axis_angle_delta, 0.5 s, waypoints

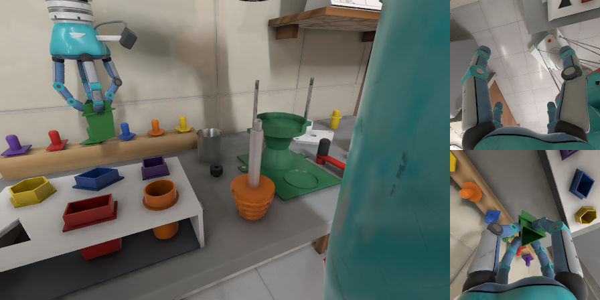R 546 -262 159, 0 1 -100, 29 96 1, 26, tips 0 -17 122, 24 0 123, 0 21 123, -17 0 121. L 395 139 329, 0 0 -100, 0 -100 0, 126, tips 0 73 123, 73 0 123, 0 -73 123, -73 0 123. Base. Head -56 25. Camera 129 -76 244, 50 -75 -43, -83 -56 0

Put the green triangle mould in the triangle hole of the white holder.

right position: -12.2 15.8 1.3; rotation: 0.09 0.05 -1.00 25.5; gripper: 1.1; thumb: 0.0 0.6 -0.3; index: -1.0 0.0 -0.4; middle: 0.0 -1.0 -0.5; ring: 0.6 0.0 -0.3
left position: 0.0 0.0 0.0
base: 0.0 0.0 0.0
